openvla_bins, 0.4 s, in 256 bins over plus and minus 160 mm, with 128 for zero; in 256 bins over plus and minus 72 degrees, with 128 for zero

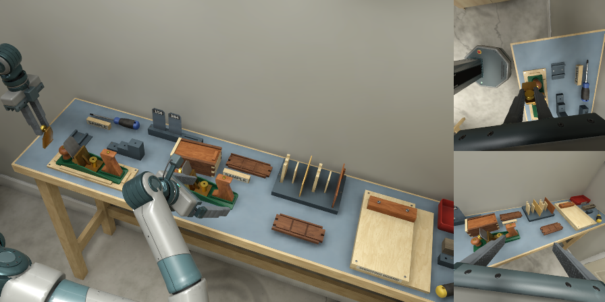R -52 121 1219, 52 12 84, 67 56 -49, 128. L -600 -75 1462, 13 73 67, 34 -67 66, 24. Base. Camera 1200, 4 -69 -72

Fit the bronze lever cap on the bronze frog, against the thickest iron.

128 128 128 128 128 128 255 130 127 128 118 147 109 0 128 128 128
